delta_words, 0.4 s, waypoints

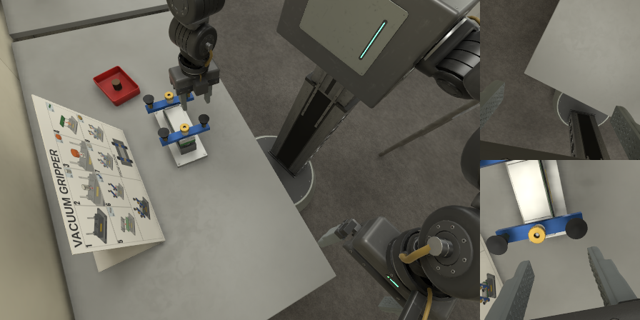R -49 585 456, 0 100 -1, 89 1 47, 56. L 226 406 23, 0 100 0, -68 0 73, 110. Base. Camera 840, 11 89 44, 99 -12 0

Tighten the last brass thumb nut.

R right 11 up 25 away 5 tipaway 0 L right 0 B500500500
